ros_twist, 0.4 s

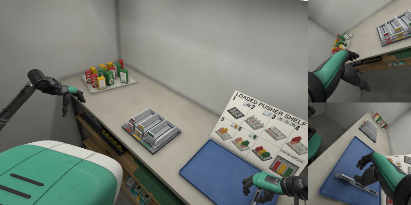R 501 -454 100, 0 1 -100, 37 93 1, 24, tips 15 27 124, 23 67 125, 7 67 125, -10 40 66, -21 39 60. L 481 377 228, 0 0 -100, -100 0 0, 96, tips 15 12 123, 21 -106 124, 4 -106 125, -13 -107 122, -28 -104 102. Base. Camera 26 -213 772, 74 30 -60, 42 -91 6

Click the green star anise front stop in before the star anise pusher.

right_twist: {linear: {x: -0.024, y: -0.032, z: -0.018}, angular: {x: 0.01, y: -0.01, z: 0.09}}
right_gripper: {position: 0.024}
right_thumb: {thumb_x: 0.000, thumb_y: 0.000, thumb_z: 0.000}
right_index: {index_x: 0.000, index_y: 0.000, index_z: 0.000}
right_middle: {middle_x: 0.000, middle_y: 0.000, middle_z: 0.000}
right_ring: {ring_x: 0.000, ring_y: 0.000, ring_z: 0.000}
right_little: {little_x: 0.000, little_y: 0.000, little_z: 0.000}
left_twist: {linear: {x: 0.000, y: 0.000, z: 0.000}, angular: {x: 0.00, y: 0.00, z: 0.00}}
left_gripper: {position: 0.096}
left_thumb: {thumb_x: 0.000, thumb_y: 0.000, thumb_z: 0.000}
left_index: {index_x: 0.000, index_y: 0.000, index_z: 0.000}
left_middle: {middle_x: 0.000, middle_y: 0.000, middle_z: 0.000}
left_ring: {ring_x: 0.000, ring_y: 0.000, ring_z: 0.000}
left_little: {little_x: 0.000, little_y: 0.000, little_z: 0.000}
cmd_vel: {linear: {x: 0.000, y: 0.000}, angular: {z: 0.000}}
